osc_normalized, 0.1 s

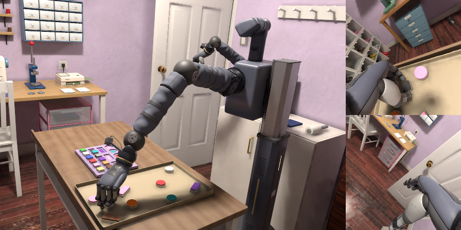R 540 -184 313, 0 0 -100, 100 0 0, 96, tips 15 -12 123, 21 106 124, 4 106 125, -13 107 122, -28 104 102. L 55 871 22, 0 0 -100, 16 -99 0, 19, tips 15 -23 125, 15 -71 126, 7 -43 74, -10 -40 66, -22 -39 60. Camera -648 1389 616, 63 -72 -30, -74 -67 8

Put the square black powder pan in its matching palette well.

[0.000, 0.000, 0.000, 0.000, 0.000, 0.000, -1.00, 0.000, 0.000, 0.000, 0.000, 0.000, 0.000, 0.000, 0.000, 0.000, 0.000, 0.000, 0.000, 0.000, 0.000, 0.000, 0.000, 0.000, 0.000, 0.000, 0.000, 0.000, 0.71, -0.001, -0.038, 0.000, 0.000, 0.032, 0.000, 0.000, 0.000, 0.000, 0.000, 0.000, 0.000, 0.000, 0.000, 0.000]
